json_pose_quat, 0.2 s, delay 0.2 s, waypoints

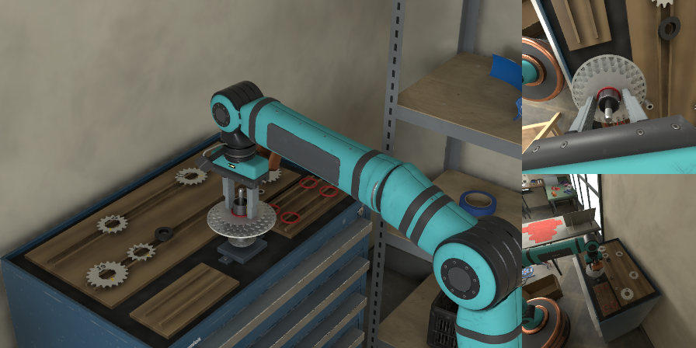R 645 -343 106, 0 0 -100, 92 -40 0, 47. Camera 216 1048 1073, 23 -82 -52, -96 -26 -1
{"arm": {"position": [0.645, -0.343, 0.106], "rotation": [0.002, -0.837, -0.546, 0.001], "gripper": 0.047}}

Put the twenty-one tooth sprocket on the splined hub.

{"arm": {"position": [0.645, -0.348, 0.130], "rotation": [0.002, -0.837, -0.547, -0.001]}}
